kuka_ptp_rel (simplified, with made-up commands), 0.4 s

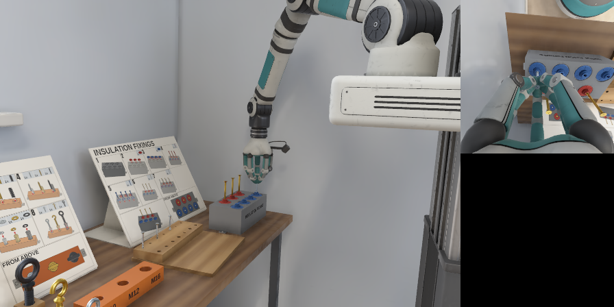R joints 47 62 85 0 33 -82, 461 -425 135, 0 0 -100, 82 57 0, 0, tips 0 -8 144, 7 -2 144, 5 5 145, -4 6 144, -7 -3 145. Torso joints 864. Base. Camera 99 858 432, 34 -93 -15, -94 -35 3

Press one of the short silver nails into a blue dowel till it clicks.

PTP_REL {A1 0.06, A2 1.96, A3 -1.12, A4 -0.02, A5 -0.82, A6 -0.04}
GRIP(2.9)
SET_middle({middle_x -0.1, middle_y -1.1, middle_z -0.6})
SET_ring({ring_x 0.3, ring_y -1.1, ring_z -1.2})
